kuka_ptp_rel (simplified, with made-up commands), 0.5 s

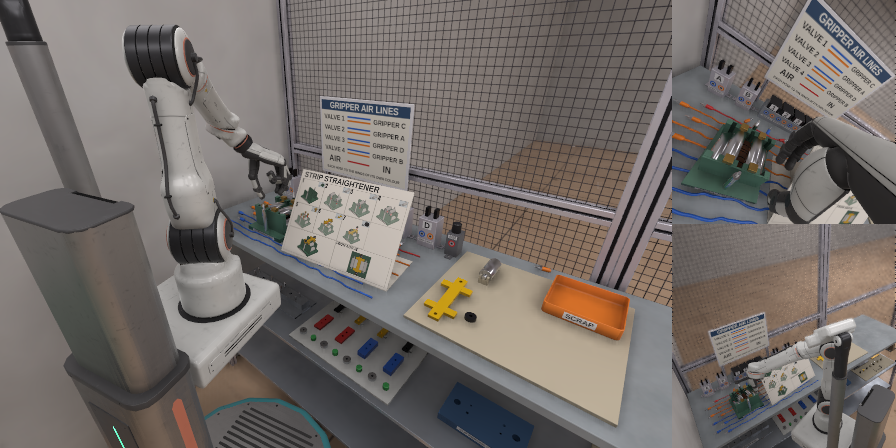R joints -30 -6 127 -60 56 72, 509 140 196, 0 -2 -100, 88 -48 1, 44, tips 21 34 176, 34 99 178, 9 100 178, -14 57 94, -30 56 85. Torso joints 571. Base. Camera -408 -561 640, 80 39 -45, 43 -90 -2

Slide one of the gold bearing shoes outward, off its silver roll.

PTP_REL {A1 -1.13, A2 3.58, A3 -2.69, A4 0.50, A5 -2.28, A6 -0.34}
